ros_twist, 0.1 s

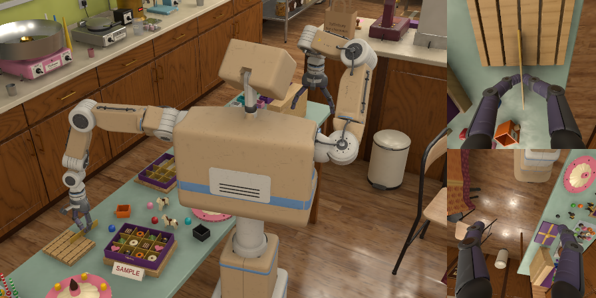R 385 -139 442, 0 0 -100, 0 100 0, 126, tips 0 -74 146, 0 74 147. L -57 652 33, -10 -4 -99, 24 97 -6, 0, tips 0 8 145, 0 -6 146. Base. Camera -1256 -324 1298, 80 26 -54, 30 -95 -3

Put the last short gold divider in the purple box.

right_twist: {linear: {x: 0.000, y: 0.000, z: 0.000}, angular: {x: 0.00, y: 0.00, z: 0.00}}
right_gripper: {position: 0.126}
right_thumb: {thumb_x: 0.000, thumb_y: 0.000, thumb_z: 0.000}
right_index: {index_x: 0.000, index_y: 0.000, index_z: 0.000}
left_twist: {linear: {x: 0.001, y: 0.001, z: 0.129}, angular: {x: 0.00, y: 0.00, z: 0.00}}
left_gripper: {position: 0.000}
left_thumb: {thumb_x: 0.000, thumb_y: 0.000, thumb_z: 0.000}
left_index: {index_x: 0.000, index_y: 0.000, index_z: 0.000}
cmd_vel: {linear: {x: 0.000, y: 0.000}, angular: {z: 0.00}}
